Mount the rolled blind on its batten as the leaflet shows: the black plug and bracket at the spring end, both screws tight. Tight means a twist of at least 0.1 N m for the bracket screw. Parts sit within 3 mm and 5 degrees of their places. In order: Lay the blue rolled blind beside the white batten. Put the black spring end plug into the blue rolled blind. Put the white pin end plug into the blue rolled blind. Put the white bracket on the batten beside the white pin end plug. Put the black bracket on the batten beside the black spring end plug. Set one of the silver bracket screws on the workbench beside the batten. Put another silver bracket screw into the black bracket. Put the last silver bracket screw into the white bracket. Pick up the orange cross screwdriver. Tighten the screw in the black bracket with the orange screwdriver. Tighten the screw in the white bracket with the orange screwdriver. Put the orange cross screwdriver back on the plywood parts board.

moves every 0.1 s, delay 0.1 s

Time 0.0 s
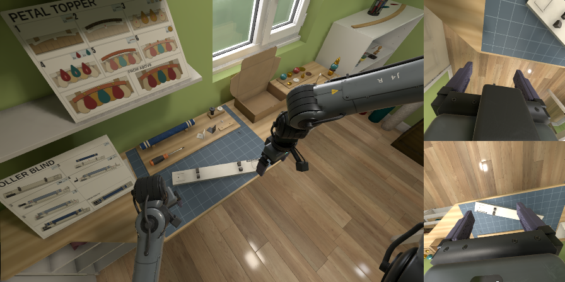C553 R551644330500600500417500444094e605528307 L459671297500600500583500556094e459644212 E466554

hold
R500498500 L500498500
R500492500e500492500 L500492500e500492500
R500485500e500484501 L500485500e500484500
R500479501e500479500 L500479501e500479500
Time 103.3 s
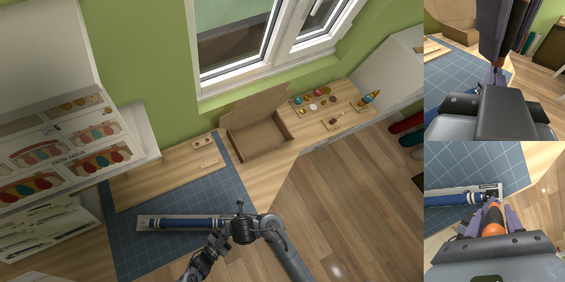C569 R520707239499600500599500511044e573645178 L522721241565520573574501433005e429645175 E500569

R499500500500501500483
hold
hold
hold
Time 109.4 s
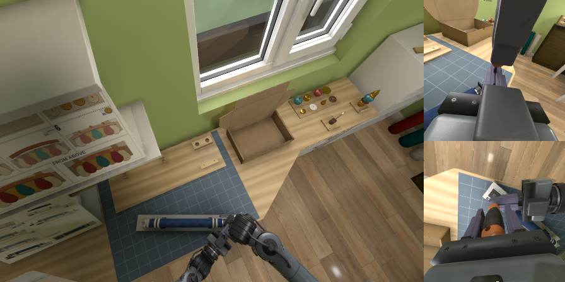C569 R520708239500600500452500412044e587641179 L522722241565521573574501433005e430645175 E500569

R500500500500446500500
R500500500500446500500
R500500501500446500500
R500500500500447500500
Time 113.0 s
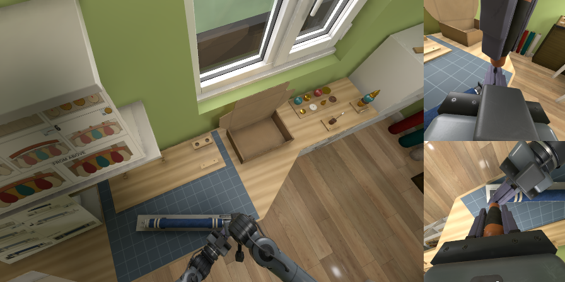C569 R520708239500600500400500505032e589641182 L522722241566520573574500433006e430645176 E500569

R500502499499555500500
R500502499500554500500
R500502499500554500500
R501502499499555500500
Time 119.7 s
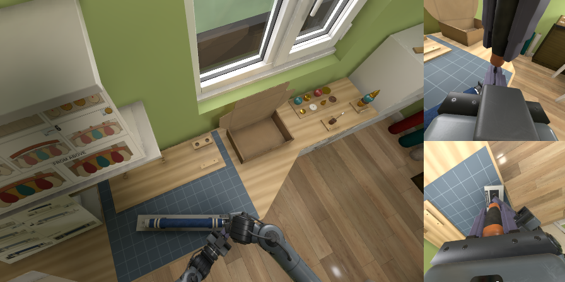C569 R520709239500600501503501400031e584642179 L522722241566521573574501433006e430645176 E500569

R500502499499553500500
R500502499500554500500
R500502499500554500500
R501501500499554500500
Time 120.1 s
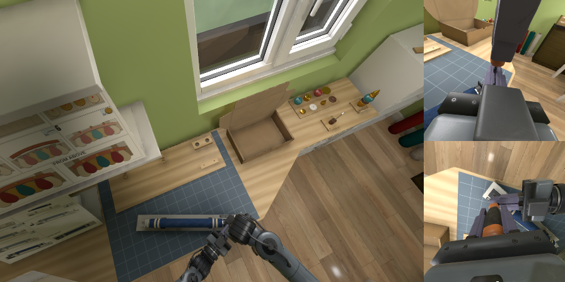C569 R520709239500600500428500430031e587641180 L521722241566520573574501433006e430645176 E500569

R500501499499554500500 L500501500
R500502499500554500500
R500501500500553500500
R501501500500553499500
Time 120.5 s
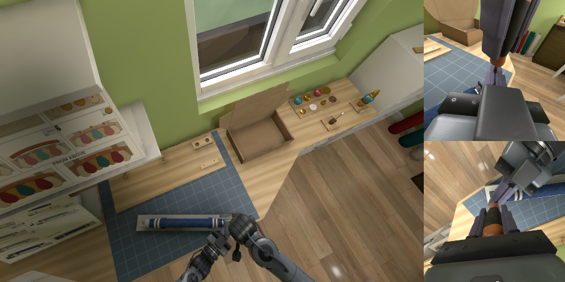C569 R520709239499600500401499516031e588641181 L522723241566520573574501433006e430645176 E500569

R500501500500554499500
R501501500500554500500
R500501499500553500500
R500501499500553500500 L499500500
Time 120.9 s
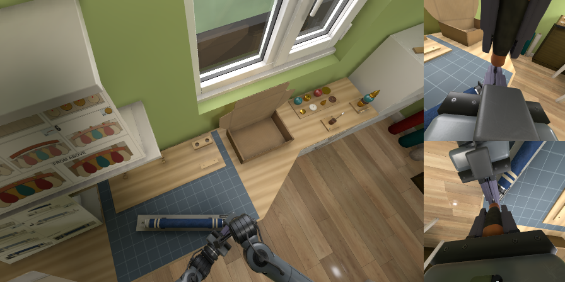C569 R520709239499600500445499584031e589642185 L521723241565520573574501433006e430645176 E500569

R500501500499554500500
R499501500499553500500
R499501499500549499500
R500501499500531499500
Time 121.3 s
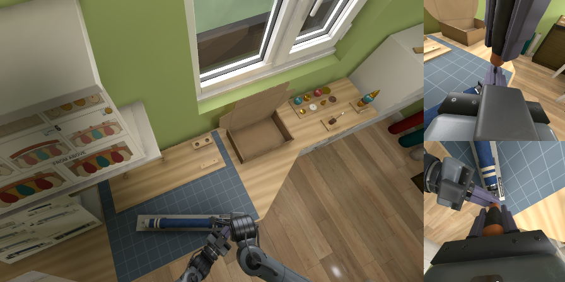C569 R520709239500600500523500597031e587644190 L521723241566521573574501433006e430645176 E500569

hold
hold
R500501500500499500523 L500500501500500500490
hold
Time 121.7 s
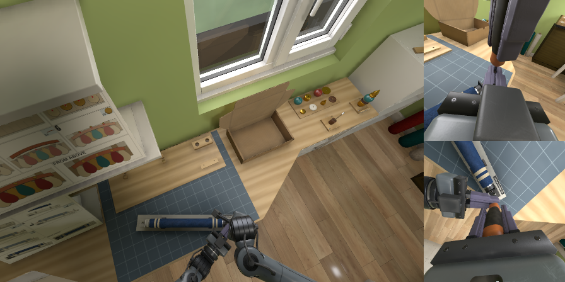C569 R520709239500600500532500595031e587644191 L521723241566521573574501433006e430645176 E500569

hold
hold
hold
hold
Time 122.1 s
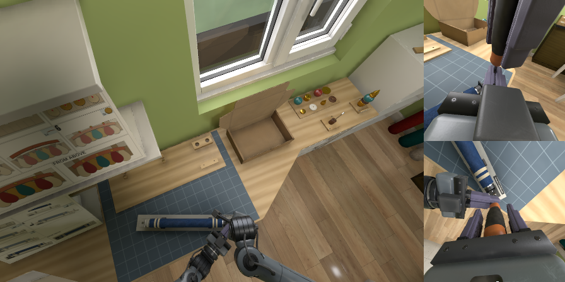C569 R520709239500600500531500595054e587644190 L521723241566521573574500433005e430645176 E500569

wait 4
R500500501
hold
hold
hold
R500500500500479500490
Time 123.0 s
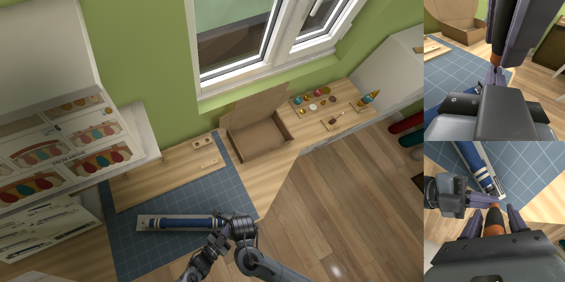C569 R520709239500600500531500595054e587644190 L521723241566521573574500433005e430645176 E500569

R500500500500457500500
R500500500500450500500
R500499500500450500500
R500499500500450500500
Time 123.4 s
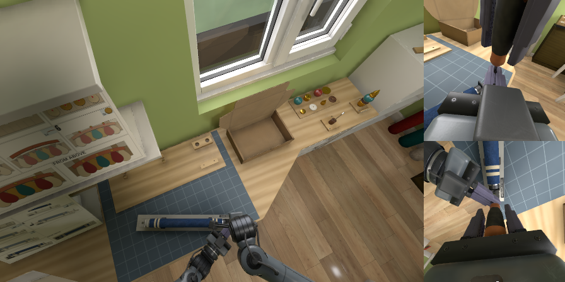C569 R520709239500600500470500595044e589643187 L521723241566521573574501433005e430645176 E500569

R500499500500450501500
R500499500500450501500
R499500500500454500500
R499500501500472500500
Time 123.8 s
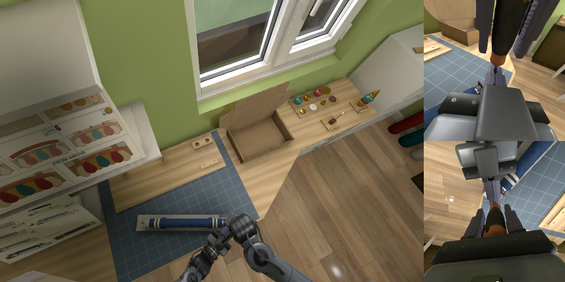C569 R520709239500600500412500548044e589642183 L521723241566521573574501433005e430645176 E500569

R500500501500491500500
hold
R500500500500500500486 L500500500500500500509
hold
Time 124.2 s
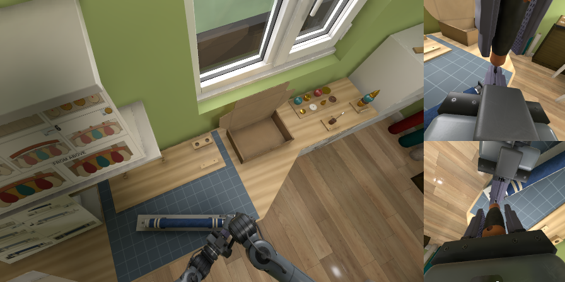C569 R520709239500600500405500532044e589642183 L521723241566521573574500433005e430645176 E500569

hold
hold
hold
hold
R500500500500503500500
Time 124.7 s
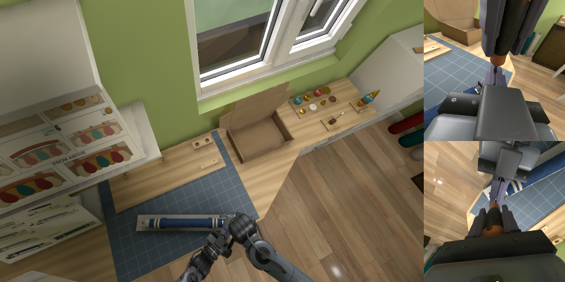C569 R520709239500600500405500533034e589642183 L521723241566521573574500433005e430645176 E500569

R500500500500519500495
R500500500500537500500
R500501500500545500500
R500501500500545500500
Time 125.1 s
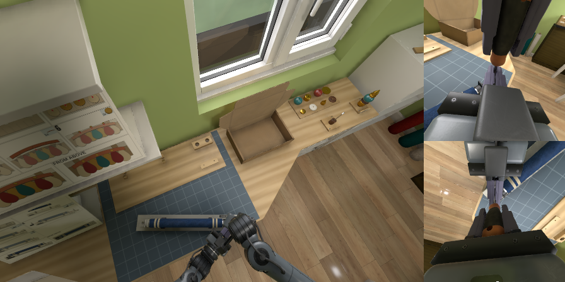C569 R520709239500600500424500566034e589642185 L521723241566521573574500433006e430645176 E500569

R500501500500545500500
R500501499500545500500
R501501500500545500500
R500501499500542499500
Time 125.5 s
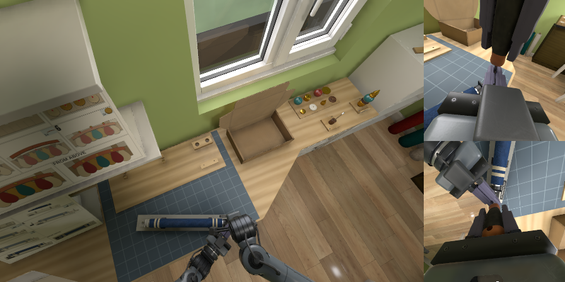C569 R520709239499600500485500599034e588644188 L521723241566521573574501433006e430645176 E500569

R501501500500525500500
R500501500500508500500
hold
hold
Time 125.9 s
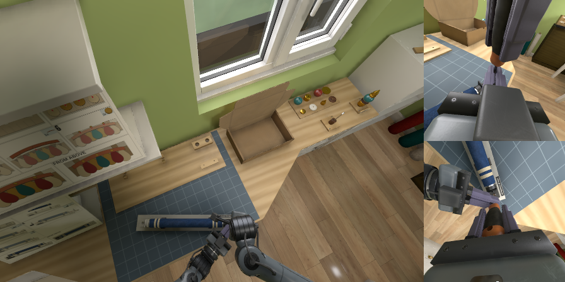C569 R520709239500600500516500599034e587644189 L521723241566521573574501433006e430645176 E500569

R500501499500499500520 L500500500500500500490
hold
hold
hold
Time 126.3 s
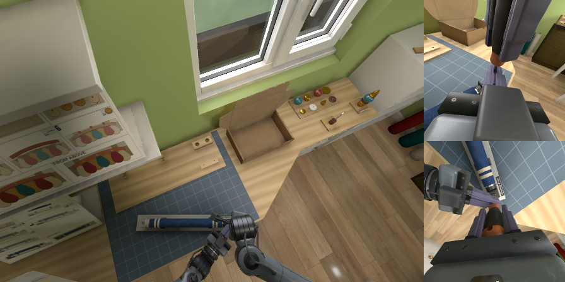C569 R520709239499600500517500599034e587644189 L521723241566521573574501433005e430645176 E500569

hold
hold
hold
hold
R500500501500481500490
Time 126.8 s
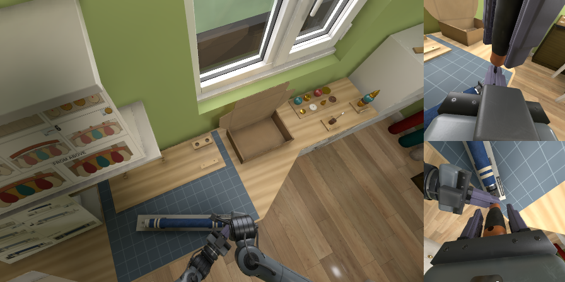C569 R520709239500600500516500599054e587644189 L521723241566521573574500433005e430645176 E500569

R500500501500463500500
R501500500501457500500
R500499499501456500500
R500499500500457500500
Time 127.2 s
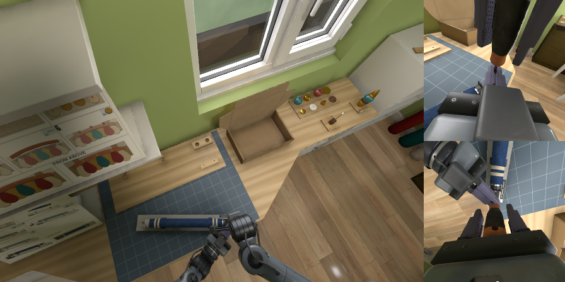C569 R520709239500600500455500589044e589643187 L521723241566521573574501433005e430645176 E500569

R500499500499457500500
R500500500500457500500
R499500500500460501500
R500499500500476500500
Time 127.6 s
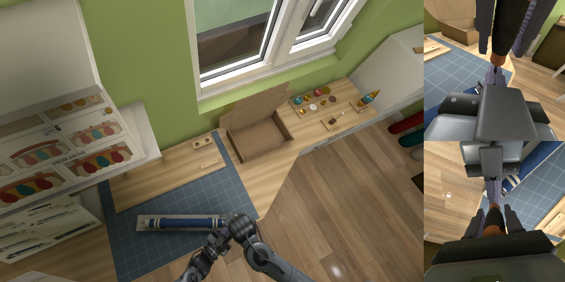C569 R520709239500600500410500544044e589642183 L521723241566521573574501433005e430645176 E500569

R500499499500492500500
R500500501
R499501499500501500486
R500500500500501500500
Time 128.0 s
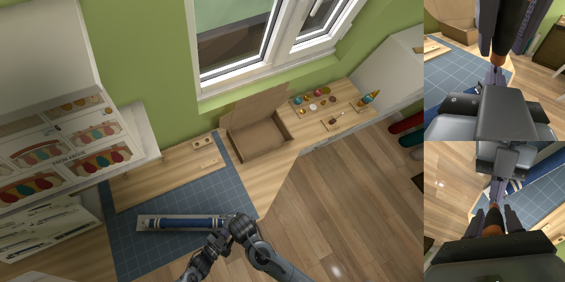C569 R520709239500600500407500537044e589642183 L521723241566521573574501433005e430645176 E500569

hold
hold
hold
hold
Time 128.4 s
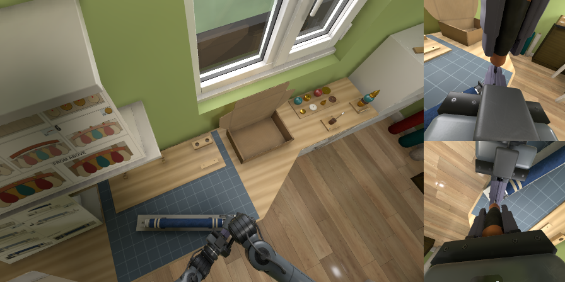C569 R520709239500600500407500538033e589642183 L521723241566521573574500433005e430645176 E500569

R500500501500503500500
R500501501500519500496
R500501500500537500500
R500501500500544500500 L500501500500499500509
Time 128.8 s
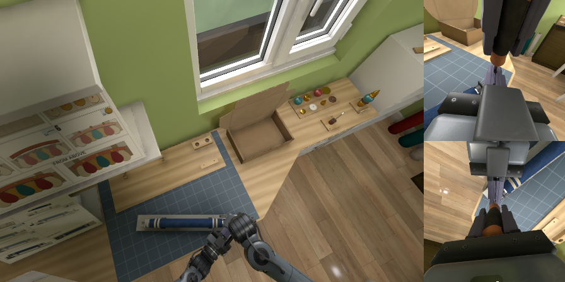C569 R520709239500600500417500556033e589642183 L521723241566521572574500433005e430645176 E500569

R500502500500545500500
R500502500500546500500 L500501500500500500500
R500502500500546499500
R500502500500545499500
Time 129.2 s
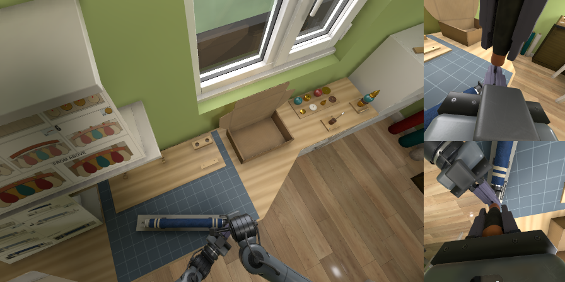C569 R520709239500600500481500598033e588644188 L521723241566520573574500433006e430645176 E500569

R501502500500542500500
R501502499501525500500
R500502499501508500500
R500502500500501500500
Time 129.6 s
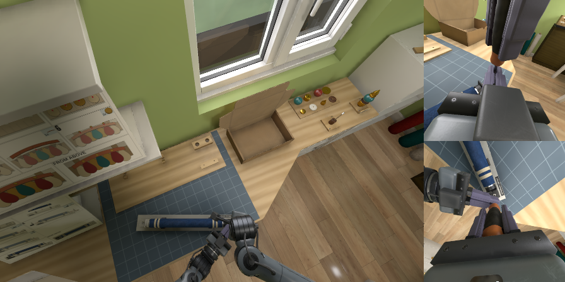C569 R520709239499600500520500598033e587644190 L522723241566520573574501433006e430645176 E500569

hold
R500500500500500500500
hold
hold
hold
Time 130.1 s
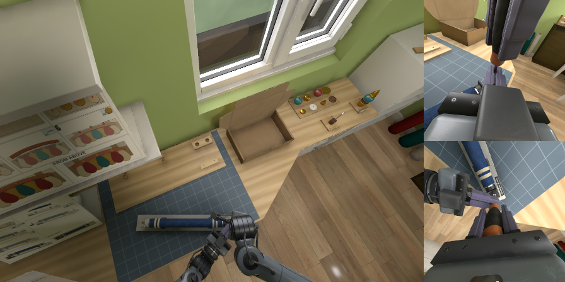C569 R520709239499600500522500598033e587644190 L521723241566520573574500433006e430645176 E500569

R500500500500500500521 L500500500500500500490
hold
hold
hold
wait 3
